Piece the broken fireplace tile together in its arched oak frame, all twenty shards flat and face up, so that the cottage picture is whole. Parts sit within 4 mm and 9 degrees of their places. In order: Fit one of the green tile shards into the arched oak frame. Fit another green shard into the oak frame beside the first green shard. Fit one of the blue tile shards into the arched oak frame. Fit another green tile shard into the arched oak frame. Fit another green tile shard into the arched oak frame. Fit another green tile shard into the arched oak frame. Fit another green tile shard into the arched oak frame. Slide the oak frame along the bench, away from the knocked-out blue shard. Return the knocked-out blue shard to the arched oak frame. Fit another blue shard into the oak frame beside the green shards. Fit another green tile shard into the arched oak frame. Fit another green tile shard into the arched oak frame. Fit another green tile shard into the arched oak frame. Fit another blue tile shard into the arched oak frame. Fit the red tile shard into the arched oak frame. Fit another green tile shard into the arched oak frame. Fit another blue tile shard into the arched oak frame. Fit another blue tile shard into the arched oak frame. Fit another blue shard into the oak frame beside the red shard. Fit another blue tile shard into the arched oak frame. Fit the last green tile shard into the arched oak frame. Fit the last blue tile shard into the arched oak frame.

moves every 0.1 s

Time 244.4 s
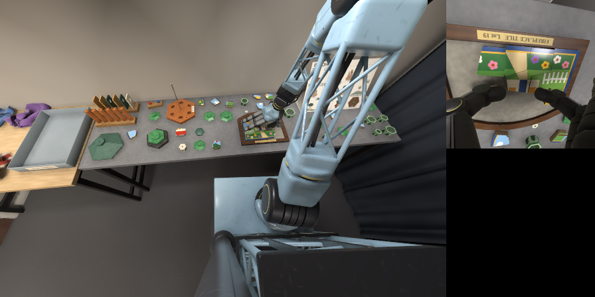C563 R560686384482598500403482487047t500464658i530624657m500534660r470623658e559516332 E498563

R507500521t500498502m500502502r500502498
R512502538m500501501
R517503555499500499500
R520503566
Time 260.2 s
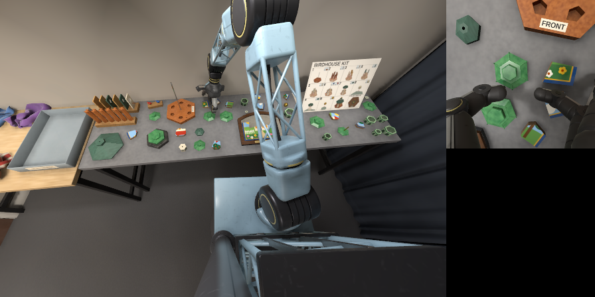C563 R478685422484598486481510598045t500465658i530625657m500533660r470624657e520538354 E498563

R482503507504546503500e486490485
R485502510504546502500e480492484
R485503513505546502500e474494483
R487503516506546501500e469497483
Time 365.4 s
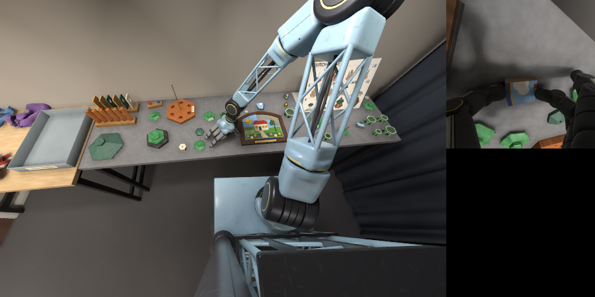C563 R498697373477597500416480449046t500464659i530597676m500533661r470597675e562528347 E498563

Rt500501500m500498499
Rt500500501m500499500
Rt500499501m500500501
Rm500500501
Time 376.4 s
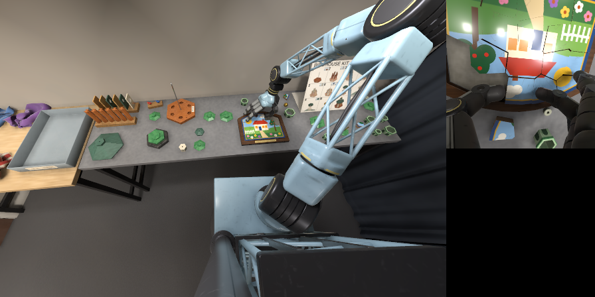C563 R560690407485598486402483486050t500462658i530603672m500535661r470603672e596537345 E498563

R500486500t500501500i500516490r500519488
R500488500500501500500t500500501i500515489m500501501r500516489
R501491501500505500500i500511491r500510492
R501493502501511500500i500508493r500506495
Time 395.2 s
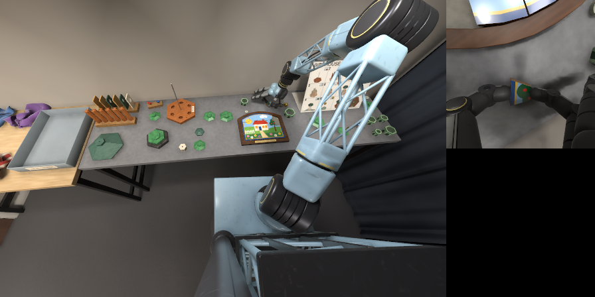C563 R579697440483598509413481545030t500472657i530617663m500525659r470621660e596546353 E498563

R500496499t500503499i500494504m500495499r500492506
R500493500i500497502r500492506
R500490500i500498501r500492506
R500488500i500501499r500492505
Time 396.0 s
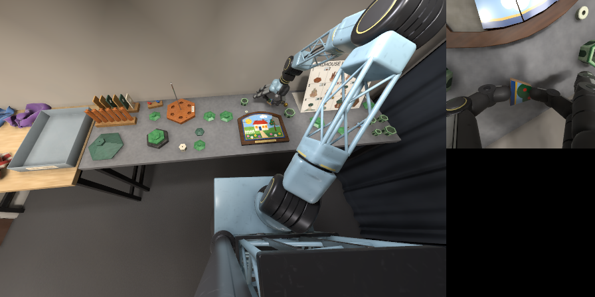C563 R579690440483598509413481545030t500472658i530606671m500525660r470603673e595542350 E498563

hold
hold
R500497500
R500494500
R500490500
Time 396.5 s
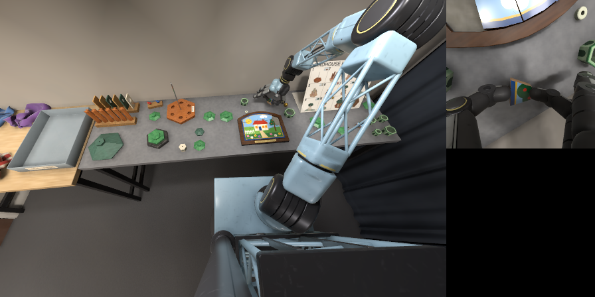C563 R579689440483598509413481545030t500472658i530606672m500525660r470601673e595542350 E498563

R500488499500499500500
R501488495500497500500
R502489487500494501500
R506492470500487501500
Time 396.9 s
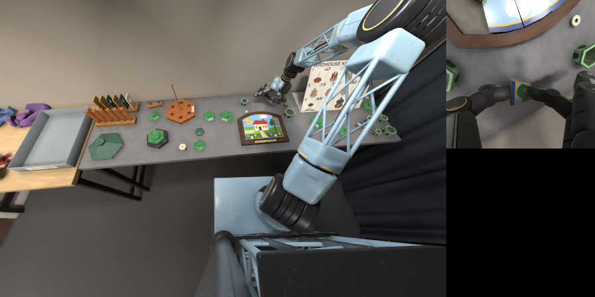C563 R580685437482598508411480542030t500472658i530606672m500525660r470601673e596539346 E498563

R509496452500481502500
R511499439500477502500
R512502433500477502500
R511505435499477502500
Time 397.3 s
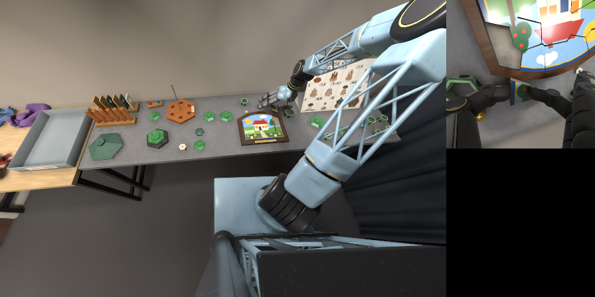C563 R584684415479598503403479514030t500472658i530606672m500525660r470601673e604533333 E498563

R510508441499478502500
R507511460499483501500
R504511478499490501500
R501507492
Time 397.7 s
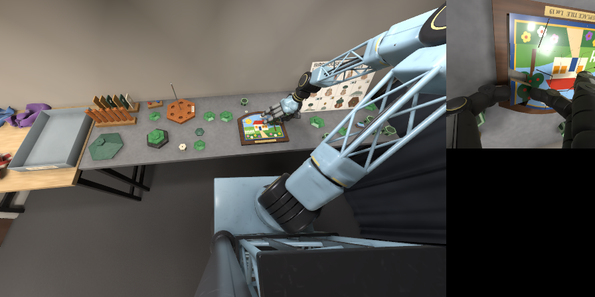C563 R587688397478597498403477490030t500472658i530606672m500525660r470601673e611531326 E498563

R500503497499498500500
R500500499499499500500
hold
hold
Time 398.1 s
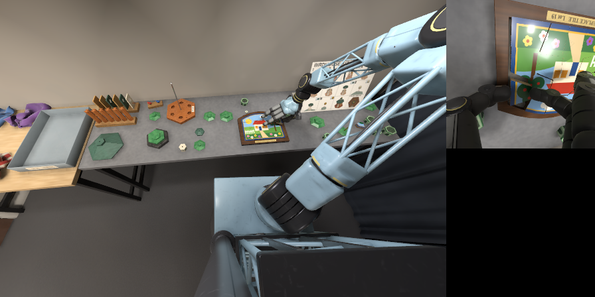C563 R587689396477597496403477489030t500472658i530606672m500525660r470601673e612532326 E498563

hold
hold
R500501499
R501502498501501500500
R501503498m500494497r500499500
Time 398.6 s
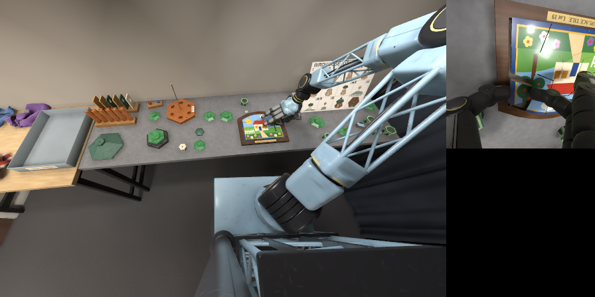C563 R587689396477597496403477490030t500472658i530606672m500525660r470601673e612532326 E498563

R501503499
R500505500
R500506500
R499505500
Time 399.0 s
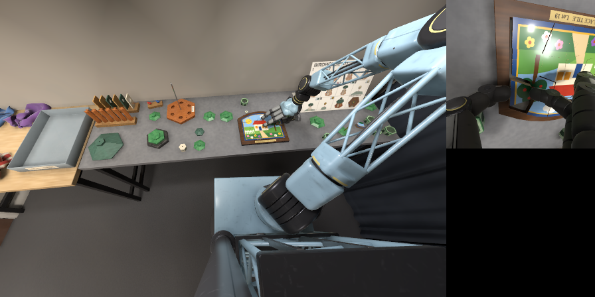C563 R587691396477597497403477490030t500472658i530606672m500525660r470600674e613533327 E498563

R499503500
hold
hold
R500500499
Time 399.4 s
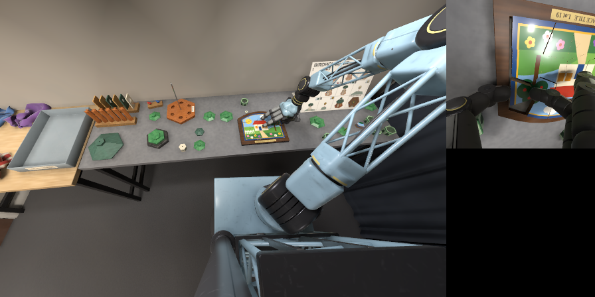C563 R587692396477597497403477490030t500472658i530606672m500525660r470600674e613534327 E498563

R499500499
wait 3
Rt500501500i500503498m500497499
Rt500500499i500501500m500499500
R500500500t500499500m500501500
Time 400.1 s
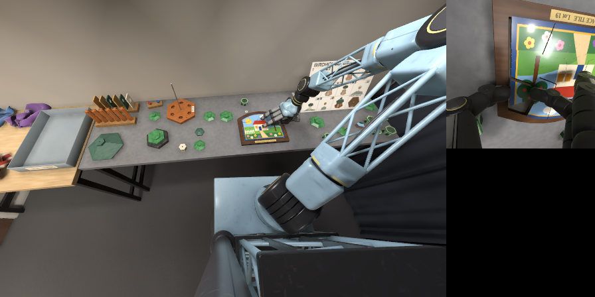C563 R587692396477597497403477490030t500472658i530606672m500525660r470600674e612534327 E498563

hold
Rt500498500i500499500m500502500
Rt500497500i500501500m500503500r500503498
Rt500498500i500510493m500503500r500513493
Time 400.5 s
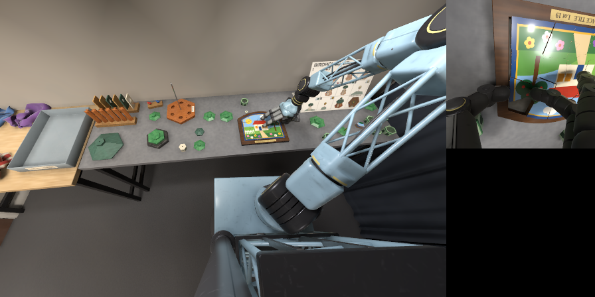C563 R587692396477597497403477490033t500470658i530606672m500527660r470600673e613534327 E498563

Ri500514490r500518489
Ri500512491r500517489
Ri500510492r500512491
Ri500507494r500507494
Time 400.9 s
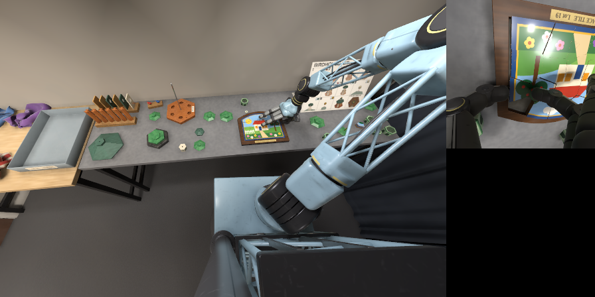C563 R587692396477597497403477490036t500469657i530620661m500529660r470620661e613534327 E498563

Rr500504496
hold
Rr500502498
Ri500502498
R500498500
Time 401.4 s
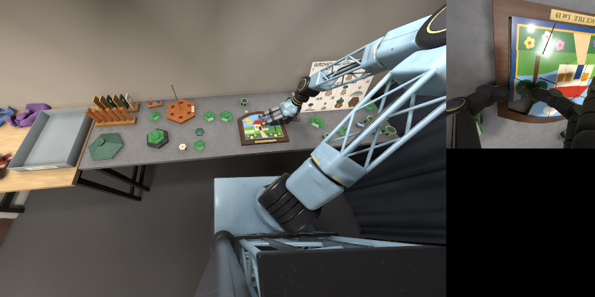C563 R587692396477597497403477490037t500469658i530623659m500529660r470624657e613534327 E498563

R500496500
R500492500
R500489500
R500487500
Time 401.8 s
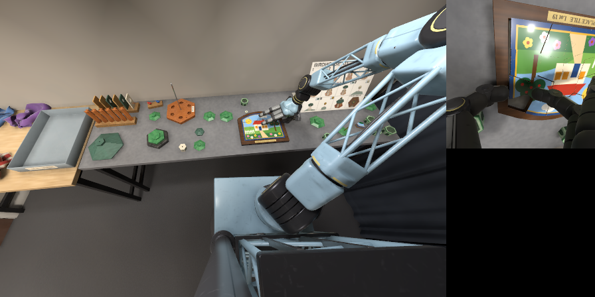C563 R587689396477597497403477490037t500469658i530623659m500529660r470624657e612532326 E498563

R499488500
R502489500t500497500m500503500
R506488500t500496500m500504500
R518487500m500504500
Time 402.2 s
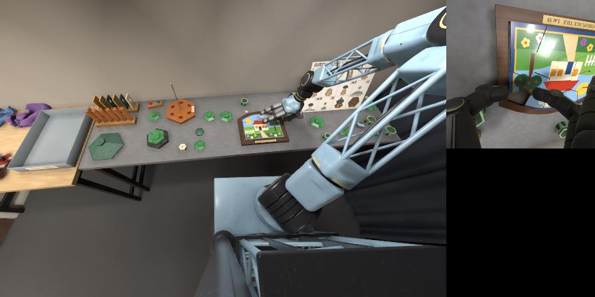C563 R588684396477597497403477490040t500467657i530623659m500531660r470624657e611529322 E498563

R534487500
R550489500
R562490500500501500500
R567491499500507500500
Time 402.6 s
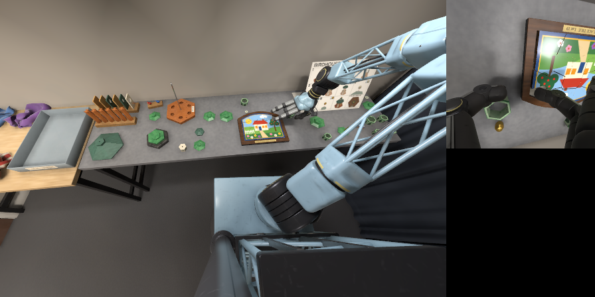C563 R606679396477597497403477490045t500465657i530623659m500533660r470624657e617530316 E498563

R568492499501517500500
R568494498502527499500
R569496498502534498500
R568497498502537497500
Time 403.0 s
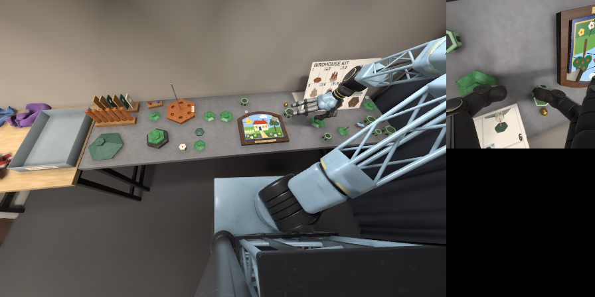C563 R634677395478597507405477523045t500465657i530623659m500533660r470624657e623532309 E498563

R568499499502538497500
R568500499502539497500
R568502499502539497500
R567504499501538496500
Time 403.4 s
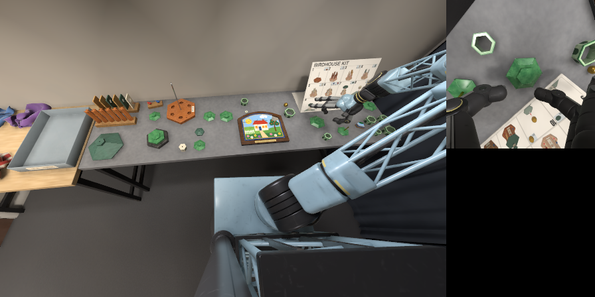C563 R662677395488598518430479569045t500465657i530623659m500533660r470624657e626533308 E498563

R567506499500538496500
R567508500500538495500
R567510500500539495500
R566511501500539495500
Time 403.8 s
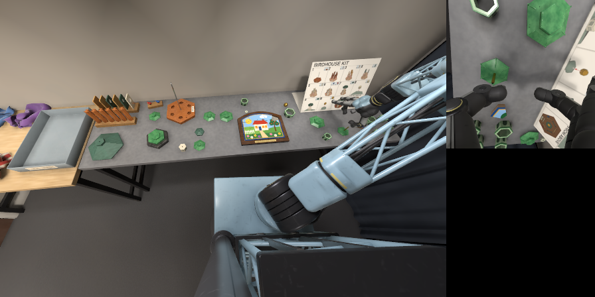C563 R691679395503598521475481595045t500465657i530623659m500533660r470624657e628538316 E498563

R566513501499538496500
R563514501498537496500
R556515501498536496500
R542515502498530496500
